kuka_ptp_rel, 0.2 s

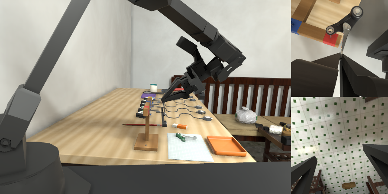R joints -1 -6 101 2 82 3, 397 -469 253, 5 4 -100, 7 100 4, 66. L joints 64 29 84 -35 111 147, 307 205 180, 20 80 -56, -98 19 -9, 1. Camera -215 302 278, 98 -8 -18, -8 -100 2

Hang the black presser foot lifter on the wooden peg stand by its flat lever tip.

L: PTP_REL {A1 -0.79, A2 -0.03, A3 0.37, A4 0.06, A5 -0.03, A6 0.00}
L: GRIP(0.0)
